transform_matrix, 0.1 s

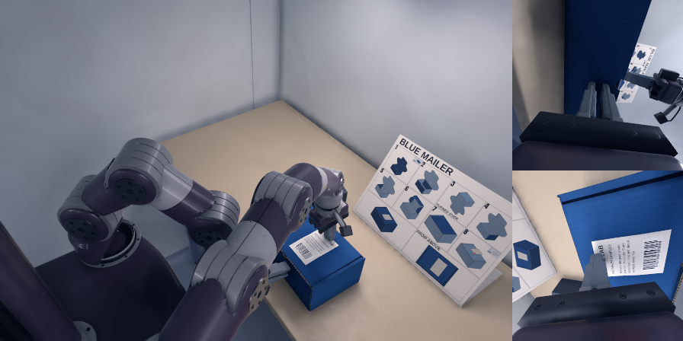R 585 59 128, 15 0 -99, -99 2 -15, 0. L 430 62 80, 95 0 -31, 31 -1 95, 12. Base. Camera 77 -409 951, 38 65 -66, 85 -53 -3
right matrix: -0.017 -0.988 0.155 0.585 -1.000 0.017 -0.002 0.059 -0.001 -0.155 -0.988 0.128; gripper: 0.000
left matrix: 0.004 0.314 0.949 0.430 1.000 -0.009 -0.001 0.062 0.008 0.949 -0.314 0.080; gripper: 0.012
base: 0.000 0.000 0.000

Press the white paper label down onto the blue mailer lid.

right matrix: -0.017 -0.988 0.156 0.585 -1.000 0.016 -0.002 0.058 0.000 -0.156 -0.988 0.126
left matrix: 0.004 0.314 0.949 0.432 1.000 -0.008 -0.002 0.062 0.007 0.949 -0.314 0.081
